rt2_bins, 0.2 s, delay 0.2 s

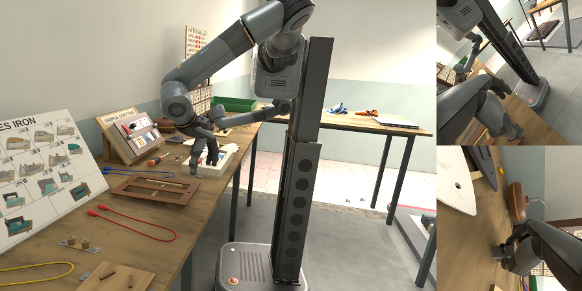R 356 -405 34, -11 -64 -76, 93 -33 14, 6, tips 16 30 123, 25 62 125, 6 44 72, -13 40 64. L 290 471 158, 0 0 -100, 50 87 0, 72, tips 17 -2 124, 28 -91 125, 6 -91 125, -13 -41 66. Base. Camera 233 1246 463, 2 -95 -30, -100 -4 6

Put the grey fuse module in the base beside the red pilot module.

0 128 128 144 128 128 128 255 128 128 128 128 128 128 128 128 127 128 128 127 128 128 128 128 128 128 62 128 128 128 128 128 128 128 128 128 128 128 128 128 128 128
